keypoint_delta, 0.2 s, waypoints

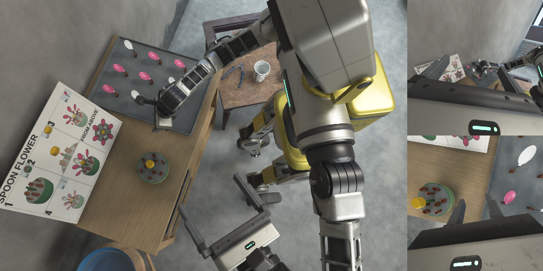R -170 972 350, -39 92 -3, -8 0 100, 46. L 17 535 52, -53 16 83, 84 19 50, 110. Base. Camera 1113, 0 96 30, 100 0 0

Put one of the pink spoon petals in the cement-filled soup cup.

R504513535486500520514500520 L500500500 B500500500
